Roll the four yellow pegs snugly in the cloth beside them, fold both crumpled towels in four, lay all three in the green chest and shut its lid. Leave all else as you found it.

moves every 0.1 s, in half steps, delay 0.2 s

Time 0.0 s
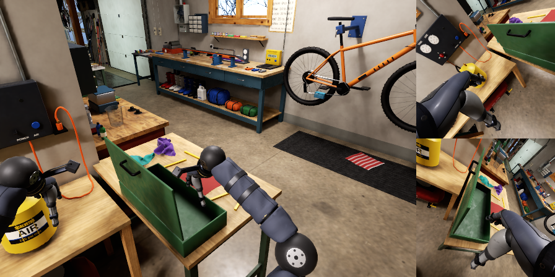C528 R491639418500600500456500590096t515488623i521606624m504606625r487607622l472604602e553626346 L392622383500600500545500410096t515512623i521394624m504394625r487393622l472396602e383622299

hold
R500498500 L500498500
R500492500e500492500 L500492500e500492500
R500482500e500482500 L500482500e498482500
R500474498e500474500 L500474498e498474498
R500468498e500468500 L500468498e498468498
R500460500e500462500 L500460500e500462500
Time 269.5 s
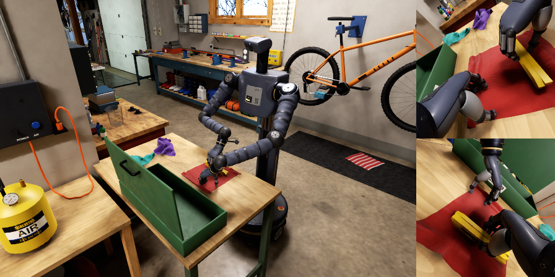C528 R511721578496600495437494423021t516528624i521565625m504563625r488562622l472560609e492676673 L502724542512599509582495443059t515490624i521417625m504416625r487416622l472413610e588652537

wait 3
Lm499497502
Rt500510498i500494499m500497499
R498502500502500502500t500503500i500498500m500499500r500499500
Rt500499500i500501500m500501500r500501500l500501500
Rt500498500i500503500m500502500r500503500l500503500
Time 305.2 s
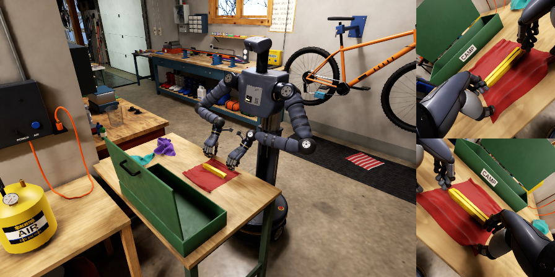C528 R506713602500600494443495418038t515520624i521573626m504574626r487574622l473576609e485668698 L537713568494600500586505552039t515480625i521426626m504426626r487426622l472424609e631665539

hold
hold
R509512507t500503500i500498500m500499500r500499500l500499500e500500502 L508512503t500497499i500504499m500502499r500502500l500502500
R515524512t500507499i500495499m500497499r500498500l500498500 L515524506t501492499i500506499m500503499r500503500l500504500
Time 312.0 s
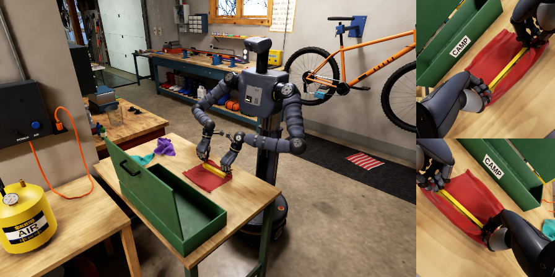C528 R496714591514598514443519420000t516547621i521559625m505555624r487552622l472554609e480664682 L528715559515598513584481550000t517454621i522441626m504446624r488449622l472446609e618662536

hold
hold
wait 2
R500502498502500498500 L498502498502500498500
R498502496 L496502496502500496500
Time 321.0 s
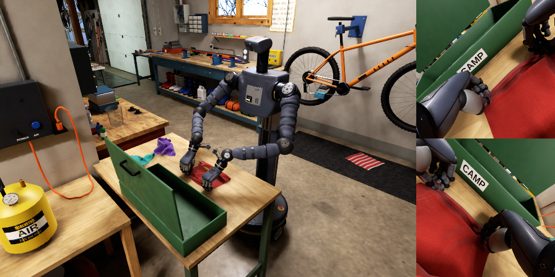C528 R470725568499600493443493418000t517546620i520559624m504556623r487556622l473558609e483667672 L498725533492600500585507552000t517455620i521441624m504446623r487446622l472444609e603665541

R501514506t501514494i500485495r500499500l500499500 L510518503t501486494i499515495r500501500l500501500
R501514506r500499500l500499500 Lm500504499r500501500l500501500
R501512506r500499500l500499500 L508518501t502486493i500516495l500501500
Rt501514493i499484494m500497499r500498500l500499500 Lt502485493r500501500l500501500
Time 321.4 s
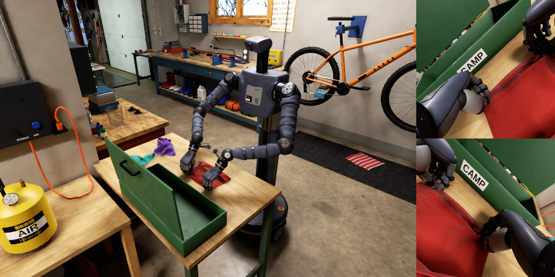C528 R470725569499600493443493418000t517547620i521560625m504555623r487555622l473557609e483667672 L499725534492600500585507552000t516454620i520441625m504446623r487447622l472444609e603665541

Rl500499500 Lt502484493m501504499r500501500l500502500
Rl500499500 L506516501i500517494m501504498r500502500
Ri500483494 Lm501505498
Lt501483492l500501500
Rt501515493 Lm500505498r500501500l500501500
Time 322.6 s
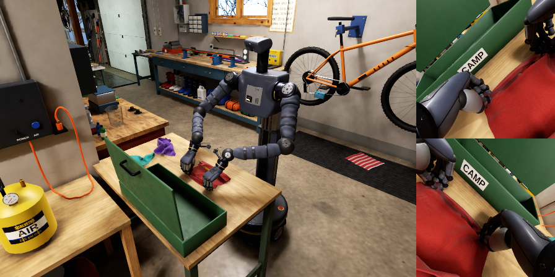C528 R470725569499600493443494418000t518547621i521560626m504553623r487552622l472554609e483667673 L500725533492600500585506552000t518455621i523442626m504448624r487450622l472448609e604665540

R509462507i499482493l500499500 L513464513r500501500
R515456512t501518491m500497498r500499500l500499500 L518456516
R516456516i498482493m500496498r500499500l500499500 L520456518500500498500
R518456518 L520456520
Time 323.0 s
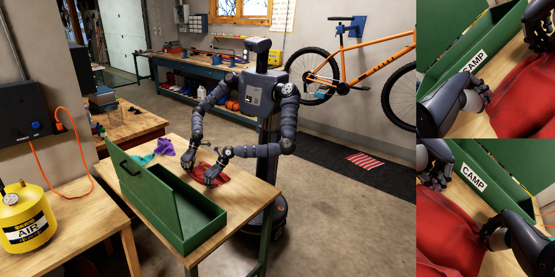C528 R472719571500600494443495418000t518546621i523559626m504552623r487551622l472553609e481665675 L502719536494600500586505551000t518455621i524442626m504449624r487450622l472448609e607663538

R522458520m500497499 L523458524500500500500
R527462523498500500500 L527462525500500502500
R529466525r500499500 L531466527498500502500
R529470529498500502500t500519491e493494525 L534470531498500504500e527492491
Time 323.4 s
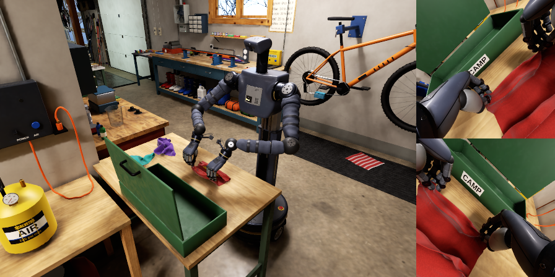C528 R476710575500600494443495418000t518546621i523559626m504551623r487551622l472553609e480664679 L507710540494600500586505551000t518455621i524442626m504449624r487451622l472448609e611662536

R531476529498500502500e495496525 L534476531498502504500
R534482531496500502500i497481493l500499500e499500528 L534482531498502502500
R534486531496500502500m500497499 L534486534498500504500
R534490531496500502500 L536490532496500504500
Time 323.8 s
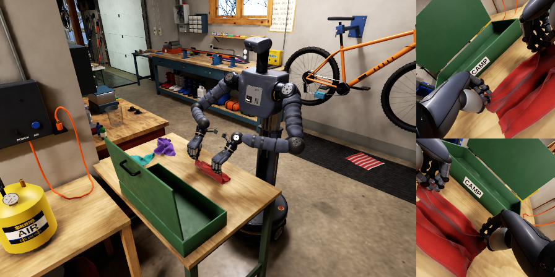C528 R482703581498600491443492419000t518547621i523559626m504551623r487550622l472552609e479663685 L514704546491600498586508551000t518455621i524442626m504449624r487451622l472448609e617661535

R531494529496500502500t500520490i497480492r500499500l500499500 L534492531496500504500
R523496522496500502500m501497498 L524496521
R516500514 L514500515
L507502505
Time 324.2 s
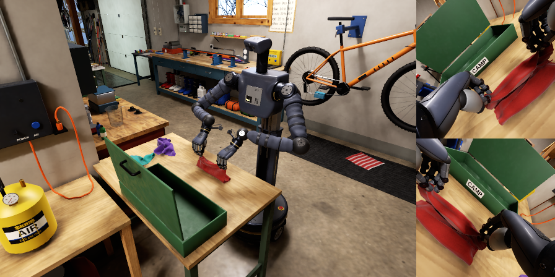C528 R490701587496599488443487419000t518547622i524558627m504550623r487549622l472551609e480664690 L521702554488599496585512550000t518455621i524442626m504449624r487451622l472448609e623662536

hold
R500500500
hold
L500500502
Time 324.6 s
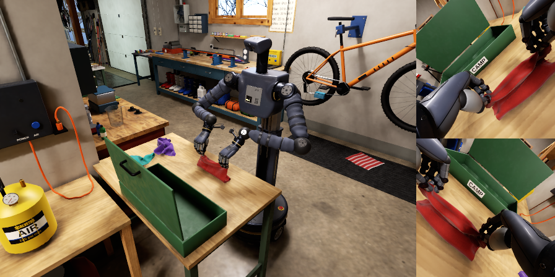C528 R491701588496599488443487419000t518547622i524558627m505551623r487549622l472551609e481665691 L522702554488599496586512550000t518455621i524442626m504449624r487451622l472448609e624662536

R504500504 L505500506500500502500
R509502507498500502500 L509502509
R516506514 L516504514498500504500
R523510522496500502500 L523508522496500504500
R527512525494500505500 L527512527497500506500
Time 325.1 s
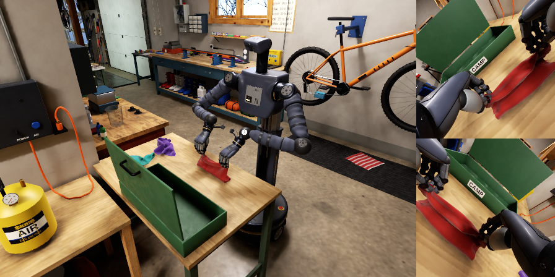C528 R492702590495599487443486419000t518547622i524558627m505551623r487549622l472551609e481665693 L524702556487599496585514550000t518455621i524442626m504449624r487451622l472448609e626663537

R529516525494498505500 L527514527497500506500
R527518523494498505500 L527518525497500506500
R523522522494500505500 L525520523497500506500
R520526520494500503500 L524524521497500506500
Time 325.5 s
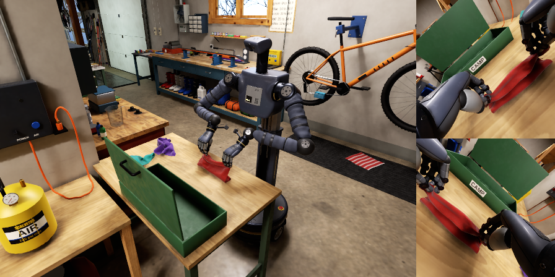C528 R497705594492598483444482419000t518547622i524558627m505551623r487549622l472551609e485668698 L529705561483598494585518550000t518455621i524442626m504449624r487451622l472448609e632666540

R522528520494500503500e515506523 L522528520497500506500m500505498e524508514
R520530518494500505500 L520532518496500504500e519506512
R514530515494500505500 L516530514496500504500
R509524509 L511524509i496518493
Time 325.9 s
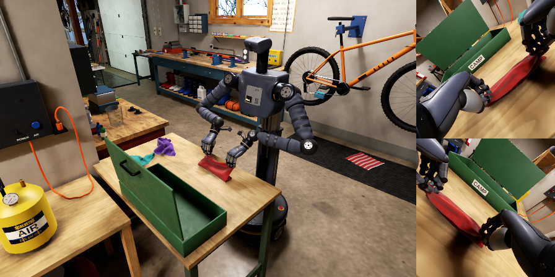C528 R502711599489597478445476420000t518547622i524558627m505551623r487549622l472551609e488670704 L534711566478597491583524550000t518455621i524442626m504449624r487451622l472448609e637668543

R505514506 L507514505500500502500t500481491
R502506502 L502506502l500501500
hold
R500500500
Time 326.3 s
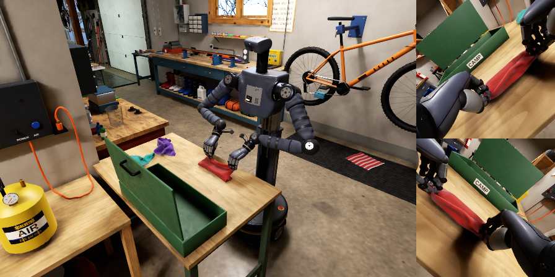C528 R504714600488597477445474421000t518547622i525558627m505551623r487549622l472551609e490671706 L536714567476597490583526549000t517454621i521442626m504449624r487451622l472448609e639669545

L500500500i499519493r500501500
hold
R502500502 L502500502m501505498
R502502504 L504502504t502481491i500520492l500501500
R505506506 L509506507
R509510507 L511508511t502480490
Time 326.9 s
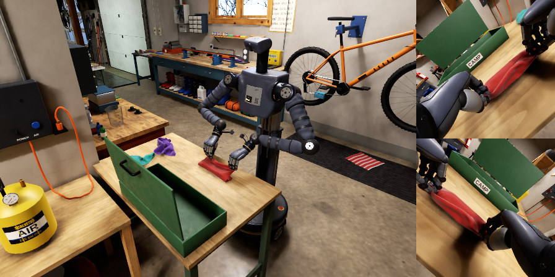C528 R504715601488597477445474421000t518547622i525558627m505551623r487549622l472551609e490671706 L536715568476597490583526549000t517454622i519442627m504449624r487452622l472450609e639669545

R511512507500502498500 L511510511500498498500
R509512507 L511512511m500506497
R507514507502500498500 L511514511502500498500
R507516507504500498500 L511514511502500496500
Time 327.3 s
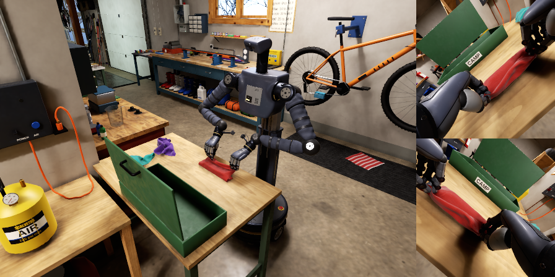C528 R506717602489597477444475421000t518547622i525558627m505551623r487549622l472551609e492672707 L539717570477597490583525550000t517454622i520442627m504449624r487452622l472450609e641670547

R507514507504500498500 L509516507502500496500
R507514505504500498500 L507516505502500496500
R504510504 L505512506
R502506502 L502506504
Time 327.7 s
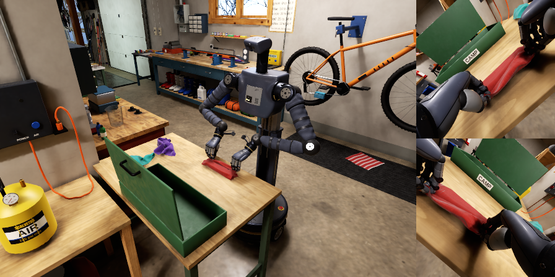C528 R507720604490597480444478420000t518547622i525558627m505551623r487549622l472551609e493672707 L541720571480598491584522550000t517454622i519442627m503449624r487452622l472450609e641671548

hold
L500500500
hold
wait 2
R500500500
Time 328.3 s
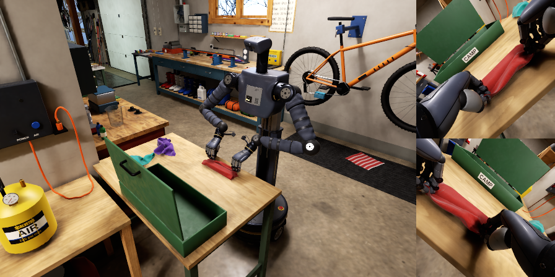C528 R507721604491598480444478420000t518547622i525558627m505551623r487549622l472551609e493672707 L541721572480598491584522550000t517454622i519442627m503449624r487452622l472450609e642671548

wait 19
R502500504t500519491 L504500502t502481491m501505498
R505502506t499511495i496486494m500499499r500503500l500503500 L507502505t501488495i501515495m501502499r500497500l500497500
R507500507t498495500i496497497m500507501r500510500l500507500 L509500505t499504501i501503498m501494501r500493500l500491500
R505496508t497489503i497499499m500507502l500509500 L509496505t498510503i501500499m500493501r500489501l500489500
R505492508t497479503i498507499m500515502r500514500l499513500 L508492503t497519503i500490499m500486501r500487500l499486500
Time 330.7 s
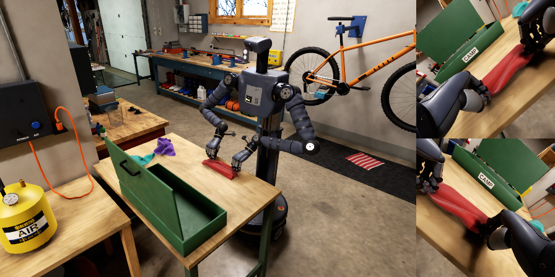C528 R508721605491598480444478420000t517547621i523560626m504552623r487552622l472554609e493673708 L542721573480598491584522550000t518455622i521442627m504448624r487449622l472447609e642671548

R505492506t498480502i499509499m499513501r500509500l500510500 L506492503t498518501i500489499m500488500r500492499l500490500
R502494504t500490501i500507500m500507501r500507500l500508500 Lt500510500i500493500m500493500r500493499l501493500
Rt500498500i500502500m500501500 L502498502t500502500i500499500
hold
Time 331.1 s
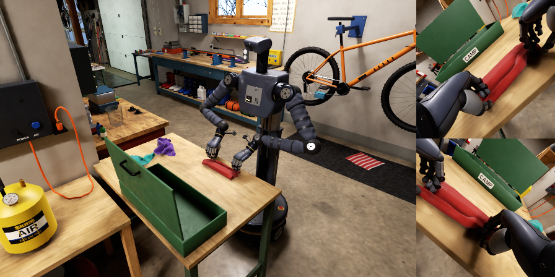C528 R509720606490598480444478420026t515526624i521566625m504567625r487565622l472567609e493672709 L543720573480598491584522550025t515473624i521433625m504434625r487437621l472433609e643671548

hold
hold
hold
Lr500499500
R500492500 L500492500l500499500
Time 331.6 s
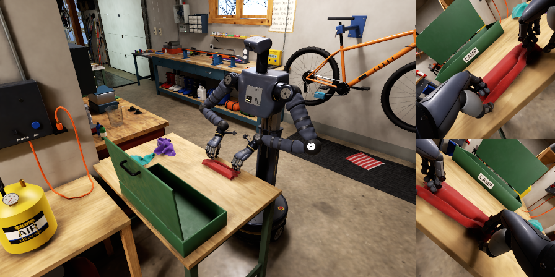C528 R509720606490598480444478420024t515527624i521566625m504566625r487567622l472569609e493672709 L543720573480598491584522550024t515472625i521434625m504434625r487434621l473432609e644670548

R502482502t500498500i500502500m500502500r500502500l500503500 L502482500t500503500i500497500m500497500r500497500l500497500
R502470502 L508470495e502484484
R502464500502500500500t500496500i500504500m500504500r500504500l500504500 L511464493502502500500t500503500i500497500m500497500r500497500l500497500
R501468488504502498500t500496500i500504500m500504500r500504500l500503500e487500475 L512472485502506498500
R503478474506504497500t500496500i500504500m500504500r500504500l500503500e491508457 L512486479502510498500t500502500i500498500m500498500r500498500l500498500
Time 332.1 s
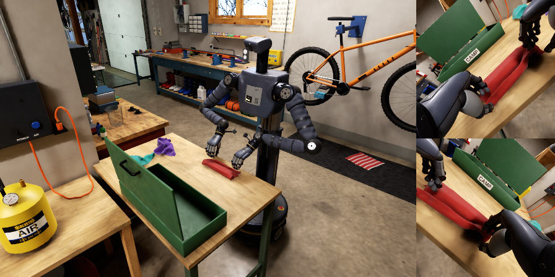C528 R509714606491598480443479420028t515525624i521568625m504569625r487569622l472572609e492671709 L545714573480598492584521550029t515475625i521431625m504431625r487431621l473429609e644667546

R503486455508506497500t501496500i500504500m500504500r500504500l500504500 L513494470502514498500i500499500m500499500
R504490443510506497500t501496500i500504500m500504500r500504500l500504500 L514496464502516496500i500498500m500498500r500498500l500498500
R505494439510506497500t500496500l500504500 L516498458502516496500i500499500m500499500
R506498443508506497500t500496500i500503500m500503500r500503500l500503500 L515498450502514496500t500502500i500499500m500498500l500498500
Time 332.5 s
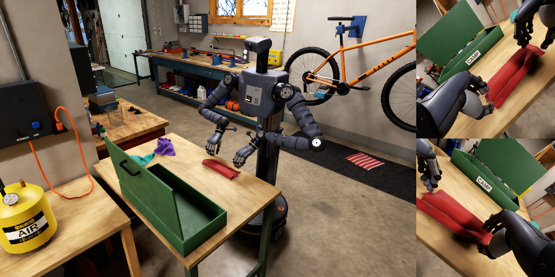C528 R510711600492599485440483421037t515521624i521573625m504573625r487574622l472575609e492675696 L547712568481598494588519543032t515477625i521430625m504430625r487429621l473427609e649659540

R506500447508506497500 L516498442504514496500i500499500m500499500
R506500449506506497500t500497500i500503500m500502500r500503500l501502500 L515498438504514496500m500499500r500499500
R507502453506504497500i500502500 L515498434502514498500i500499500l500499500
R505504457506504497500m500501500 L515500436502514498500
